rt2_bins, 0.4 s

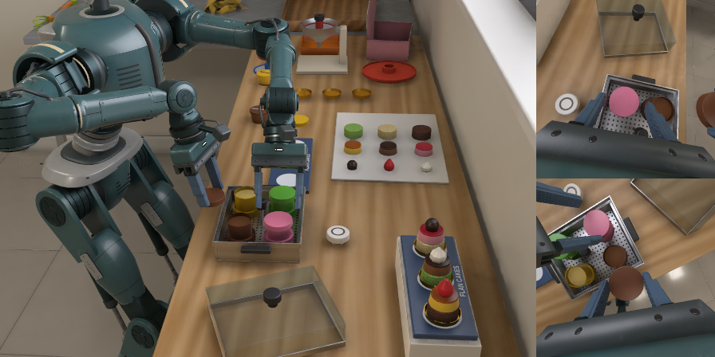R 422 -233 137, 25 2 -97, 8 -100 0, 57. L 541 -170 102, 19 -55 -81, -94 -34 1, 69. Base. Camera 1038 -1207 838, -38 77 -51, 90 43 -4

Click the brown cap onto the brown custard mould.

0 133 143 113 130 128 128 146 100 207 140 142 133 172 96 128 128 128
